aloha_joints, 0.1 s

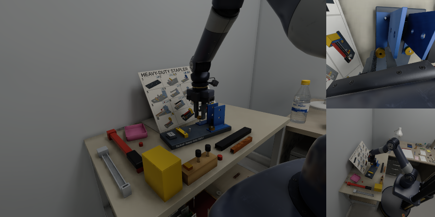R joints 10 55 76 0 49 56, 569 -91 62, 0 0 -100, -92 -40 0, 23. Torso joints 537. Camera 24 268 318, 90 -31 -31, -35 -93 -8
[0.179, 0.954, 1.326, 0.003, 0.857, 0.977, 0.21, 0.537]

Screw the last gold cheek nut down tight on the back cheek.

[0.178, 0.963, 1.326, 0.003, 0.848, 0.978, 0.00, 0.537]
